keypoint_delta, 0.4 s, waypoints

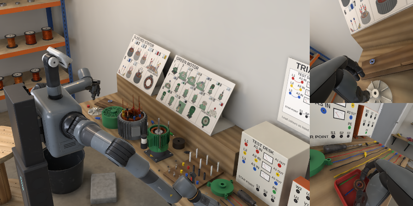R 257 1278 1304, 16 94 30, 89 -1 -46, 14, tips 18 24 108, 26 66 109, 6 45 63, -14 43 56. L -384 1173 2236, 0 100 -1, -22 -1 -98, 36, tips 17 -20 123, 26 -73 125, 6 -73 125, -13 -40 67. Base. Camera 1292, 0 48 88, 100 0 0

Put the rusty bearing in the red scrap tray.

R500508499510500494485501507t502511495i499488494m500500500r500500500 L501500500500500504498500496t500500500i500501500m500500500r500500500 B500500500
